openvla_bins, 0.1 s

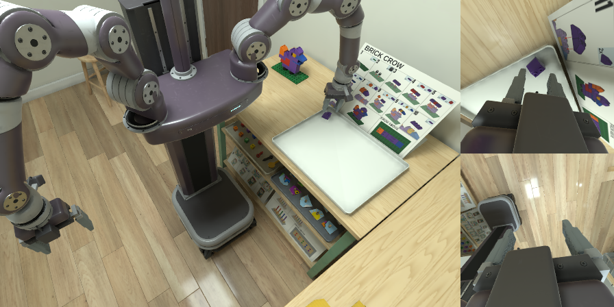R -407 205 642, 2 60 80, -83 45 -32, 94. L 449 -203 1149, 1 60 80, 100 4 -5, 44. Base. Camera 866, -2 -60 -80

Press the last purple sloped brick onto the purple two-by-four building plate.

128 128 128 128 128 128 255 127 128 129 127 110 105 118 128 128 128
